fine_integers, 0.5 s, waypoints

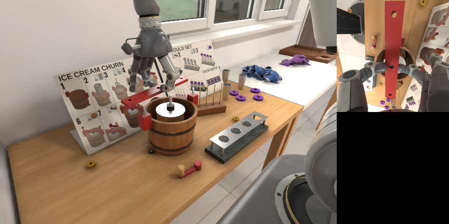R 538 -102 247, -11 -1 -99, 99 8 -11, 26, tips 0 -28 158, 30 95 176, 0 22 159, -30 95 176. Camera 102 248 503, 63 -57 -52, -67 -74 -1
53751,-10165,24731,-20751,-22474,1263,2605,0,-2758,15845,3034,9451,17622,0,2176,15924,-3034,9460,17604

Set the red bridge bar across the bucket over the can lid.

54132,-16071,22500,-22119,-21026,1371,1115,0,-1060,14876,3034,9459,17615,0,-350,14443,-3034,9418,17583
